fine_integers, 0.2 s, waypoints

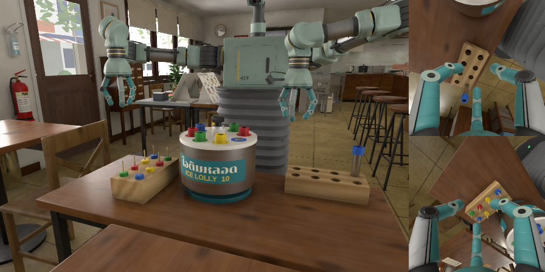R 439 -439 1008, 0 1 -100, -16 99 1, 56, tips 0 -36 147, 31 18 147, -31 18 147. L 364 156 970, 1 0 -100, -68 -74 0, 57, tips 0 37 147, 32 -18 146, -31 -18 146. Base. Camera 1276 108 1129, -93 -26 -25, -27 96 -1
43923,-43901,100835,-2538,31273,91,5601,0,-3599,14661,3146,1769,14654,-3119,1783,14671,36449,15625,96996,29266,-11392,94,5668,0,3654,14652,3153,-1815,14620,-3123,-1808,14642,0,0,0

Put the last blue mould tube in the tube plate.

43935,-43865,100846,-2541,31273,82,5613,0,-3559,14594,3173,1793,14661,-3044,1813,14624,36282,24001,96701,28726,-12651,-58,5639,0,3663,14650,3170,-1749,14607,-3137,-1806,14636,-16,-15,-3
